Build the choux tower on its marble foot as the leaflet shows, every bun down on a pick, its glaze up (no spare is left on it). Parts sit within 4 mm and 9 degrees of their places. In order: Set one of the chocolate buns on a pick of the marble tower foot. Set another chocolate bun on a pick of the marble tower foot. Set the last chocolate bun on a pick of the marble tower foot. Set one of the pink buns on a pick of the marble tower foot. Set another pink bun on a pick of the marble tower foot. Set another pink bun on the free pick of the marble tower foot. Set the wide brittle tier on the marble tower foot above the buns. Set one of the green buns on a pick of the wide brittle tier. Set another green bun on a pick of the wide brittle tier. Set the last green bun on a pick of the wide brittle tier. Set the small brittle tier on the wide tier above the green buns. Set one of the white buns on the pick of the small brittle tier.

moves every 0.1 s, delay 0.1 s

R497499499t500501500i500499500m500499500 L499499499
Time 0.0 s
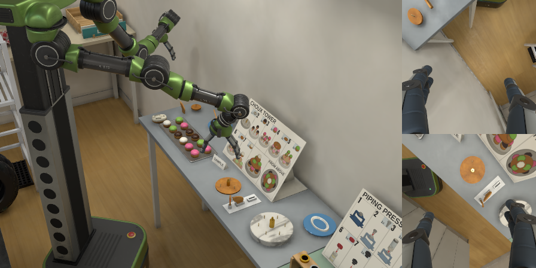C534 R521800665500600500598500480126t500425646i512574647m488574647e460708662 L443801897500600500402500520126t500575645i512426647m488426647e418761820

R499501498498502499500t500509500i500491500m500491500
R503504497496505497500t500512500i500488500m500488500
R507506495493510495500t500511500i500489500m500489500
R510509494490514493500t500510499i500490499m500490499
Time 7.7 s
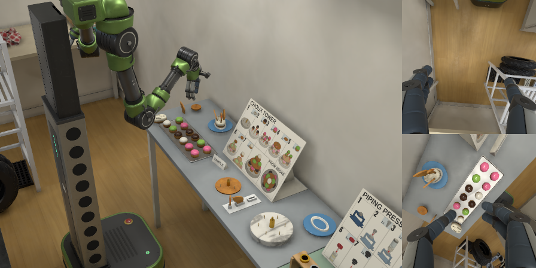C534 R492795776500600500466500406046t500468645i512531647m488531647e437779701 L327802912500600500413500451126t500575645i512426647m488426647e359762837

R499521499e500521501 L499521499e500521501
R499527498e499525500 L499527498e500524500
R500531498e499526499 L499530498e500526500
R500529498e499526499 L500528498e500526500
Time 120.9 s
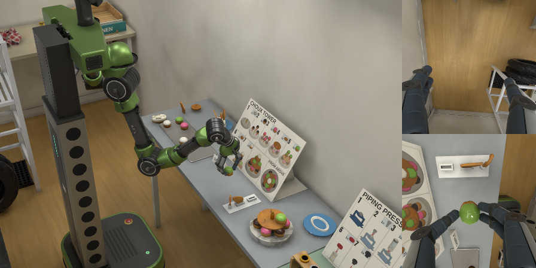C534 R534827668499600501413500451034t500474645i512524646m488525646e452822678 L327847912500600500413500451126t500575645i512426647m488426647e359807838

R531495439499516499500
R531495439499516500500
R531494439499515500500
R532494440499515500500
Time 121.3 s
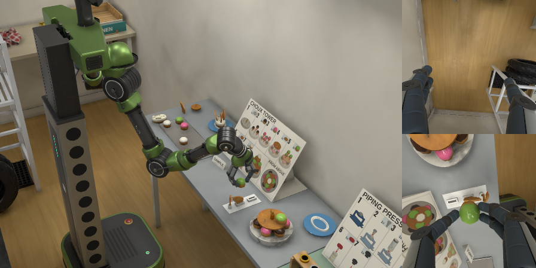C534 R546826646499600501405499469034t500474645i512524646m488525646e463816669 L327847912500600500413500451126t500575645i512426647m488426647e359807838

R532494440499515499500
R532495440499516499500
R531495439499516499500
R528497445500514499500
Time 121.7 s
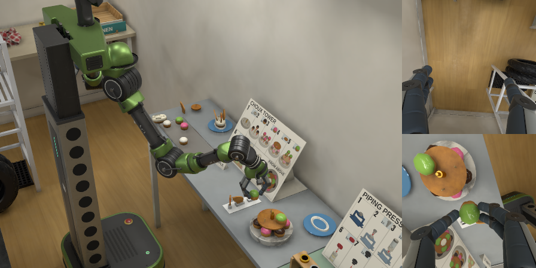C534 R557824625499600500401499488033t500474645i512524646m488525646e473808659 L327847912500600500413500451126t500575645i512426647m488426647e359807838

R523498455500512499500
R516499470499508499500
hold
R502499495
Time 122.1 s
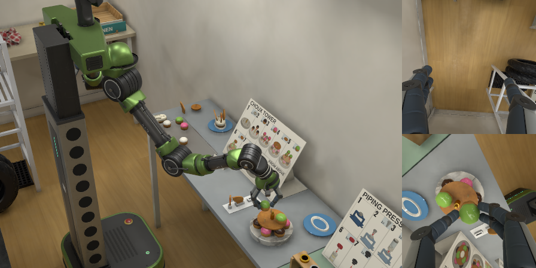C534 R564824612500600500400500499033t500474645i512524646m488525646e479802653 L327847912500600500413500451126t500575645i512426647m488426647e359807838

hold
hold
hold
hold
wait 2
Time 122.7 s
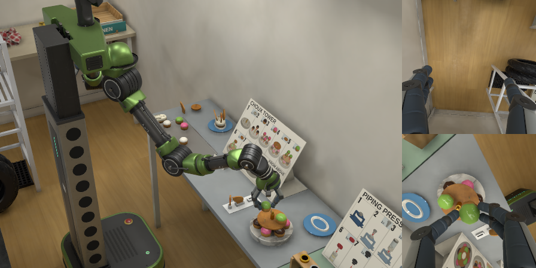C534 R564824612500600500400500499033t500474645i512524646m488525646e478802653 L327847912500600500413500451126t500575645i512426647m488426647e359807837

hold
R499500501
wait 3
R499510496
R499520492
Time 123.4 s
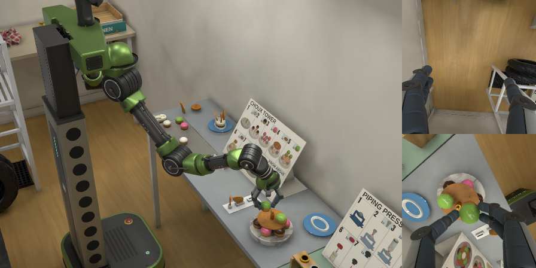C534 R564824613500600500400500499033t500474645i512524646m488525646e478802653 L327847912500600500413500451126t500575645i512426647m488426647e359807837

R498526492
R499523495
R499519498
R499516499
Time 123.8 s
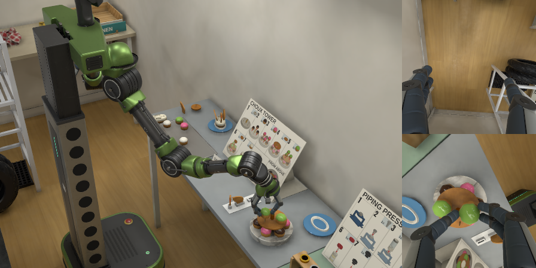C534 R564832610500600500400500499033t500474645i512524646m488525646e476803653 L327847912500600500413500451126t500575645i512426647m488426647e359807838

R499513500
R499510500
R499507501
R499504500
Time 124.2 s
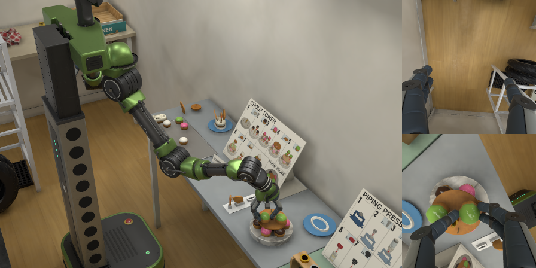C534 R564837610500600500400500499033t500474645i512524646m488525646e476804654 L327847912500600500413500451126t500575645i512426647m488426647e359807838

R499502500
hold
hold
Ri500499500
Rt500501500m500499500
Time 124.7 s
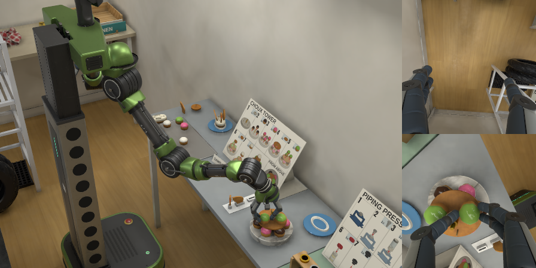C534 R564838611500600500400500499033t500474645i512524646m488525647e475805654 L327847912500600500413500451126t500575645i512426647m488426647e359807838

Rt500499500i500501500m500501500
Rt500497500i500502500m500503500
Rt500496500i500504500m500504500
Rm500504500
Rt500498500i500504500
Ri500502500
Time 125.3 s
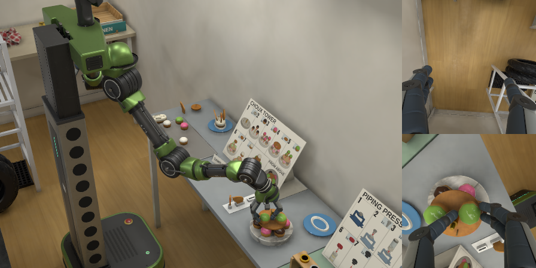C534 R564838611500600500400500499041t500470645i512528646m488529647e475805654 L327847912500600500413500451126t500575645i512426647m488426647e359807838

R499498500
R499490500
R497481501t500499500
R485479506500496500500i500501500
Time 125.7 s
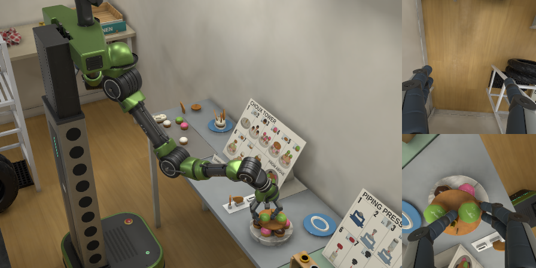C534 R564835611500600500400500499042t500470645i512529646m488530647e476804654 L327847912500600500413500451126t500575645i512426647m488426647e359807838

R472483515501492500500
R465490531501487500500
R467494545501484500500
R470497556500483501500
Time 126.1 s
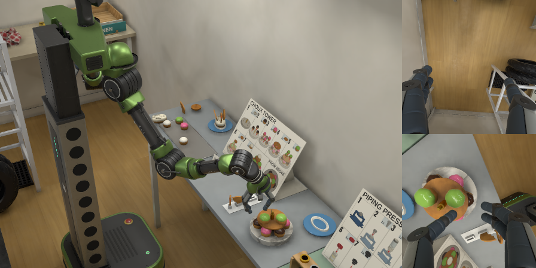C534 R553830620501600500401501486043t500469645i512530646m488530647e469810658 L327847912500600500413500451126t500575645i512426647m488426647e359807837

R472499560500483501500
R474500562500483501500
R474500562501483501500
R474500562501483500500
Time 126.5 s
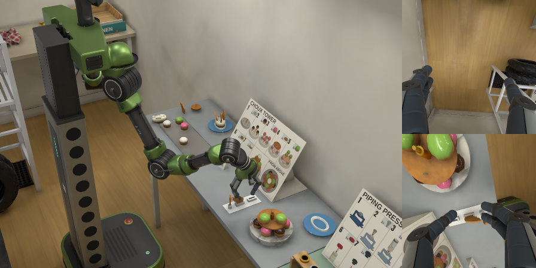C534 R544830642500600499406500466043t500469645i512530646m488530647e460817668 L327847912500600500413500451126t500575645i512426647m488426647e359807838

R474501561501482500500
R474502561501482501500
R475503562501483501500
R475503561501483501500
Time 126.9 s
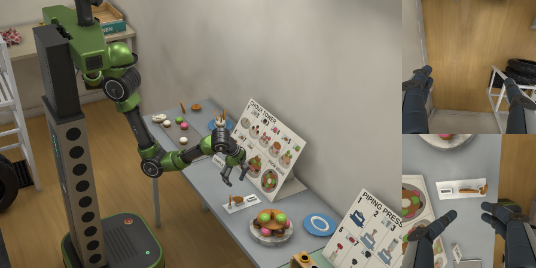C534 R535830664500600499416500446043t500469645i512530646m488530647e451822677 L327847912500600500413500451126t500575645i512426647m488426647e359807838

R475504561501483500500
R475504560501483500500
R475504561501483500500
R475504560501483501500
